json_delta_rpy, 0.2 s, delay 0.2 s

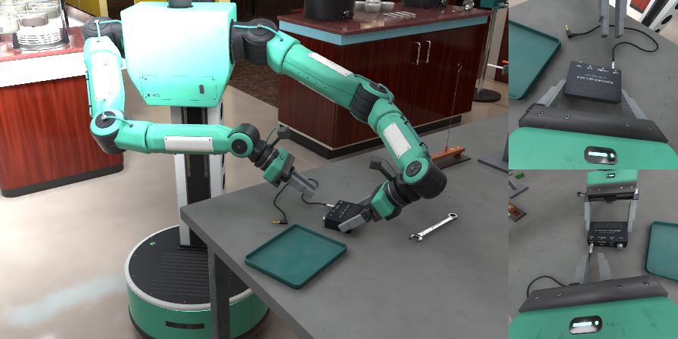R 507 413 857, 11 81 -57, 99 -14 0, 19. L 570 517 821, -29 -69 -67, -92 39 1, 100. Camera 1692 390 1468, -90 -9 -43, -10 100 -1

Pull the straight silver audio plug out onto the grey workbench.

{"right": {"position": {"x": -0.3, "y": 5.2, "z": -6.3}}, "left": {"position": {"x": -7.2, "y": -7.4, "z": 0.0}, "rotation": {"roll": -0.5, "pitch": -0.2, "yaw": 6.1}, "grip": 0.68}}
